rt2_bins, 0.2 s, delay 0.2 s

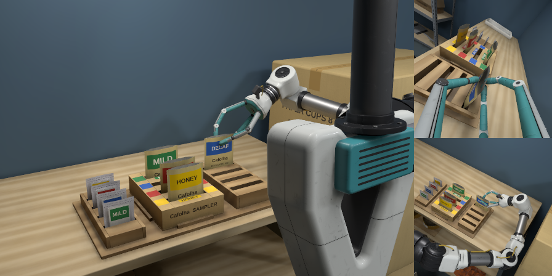R 636 -174 127, 2 84 -54, 100 -2 0, 12, tips 0 -17 198, 8 6 197, -7 6 196. Camera -317 448 538, 81 -49 -33, -52 -85 0

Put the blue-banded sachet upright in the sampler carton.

0 128 128 163 128 128 128 255 128 128 128 128 128 128 128 127 128
